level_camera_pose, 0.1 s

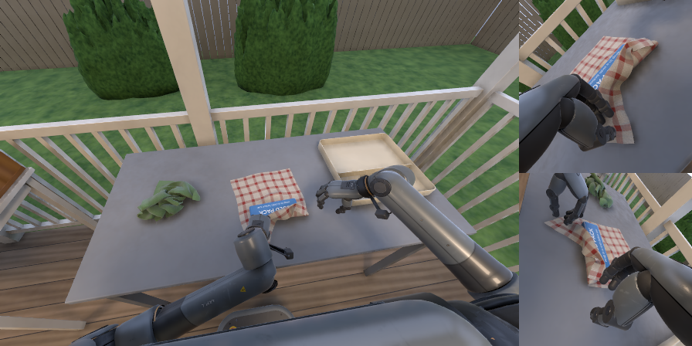R 244 577 331, -1 100 0, -89 -1 45, 40, tips 17 19 124, 26 75 125, 6 75 125, -15 76 121. L 13 636 253, 2 100 -1, -9 -1 -100, 13, tips 16 -32 123, 25 -63 126, 6 -60 125, -14 -60 121. Base. Head -8 50. Camera 1476, 0 77 64, 100 0 0
R561644333499600500411499545040t500500500i500500500m500500500r500500500 L503659313502600499491499400013t500500500i500500500m500500500r500500500 B500500500 E500500

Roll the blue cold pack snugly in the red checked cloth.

Ri500501500m500501500 L503659313502600499498499400030t501511500i501491499m500489500r499490500
